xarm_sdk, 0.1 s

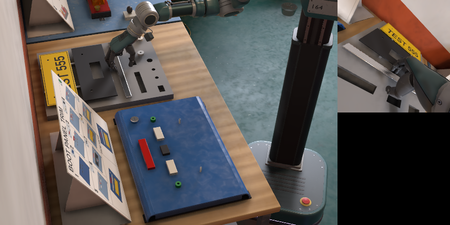R 143 -673 44, 0 1 -100, 51 -86 -1, 47, tips 15 15 124, 24 78 126, 6 78 125, -10 40 66, -22 39 60. Base. Camera 1623 -112 1271, -71 -18 -68, -26 97 1
arm.set_servo_cartesian([142.6, -673.2, 44.5, -179.7, -0.3, 30.9])
arm.set_gripper_position(420)
arm.move_thumb(15.3, 15.4, 124.4)
arm.move_index(23.8, 77.7, 125.7)
arm.move_middle(6.0, 77.9, 125.3)
arm.move_ring(-9.7, 40.5, 65.7)
arm.move_little(-21.6, 39.3, 59.6)
base.move(0.0, 0.0, 0.0)

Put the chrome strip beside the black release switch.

arm.set_servo_cartesian([142.7, -673.3, 37.9, -179.7, -0.3, 30.9])
arm.set_gripper_position(421)
arm.move_thumb(15.4, 15.3, 124.3)
arm.move_index(23.8, 77.9, 125.7)
arm.move_middle(6.0, 78.1, 125.3)
arm.move_ring(-10.5, 40.5, 65.8)
arm.move_little(-21.4, 39.3, 58.9)
base.move(-0.1, 0.1, 0.0)
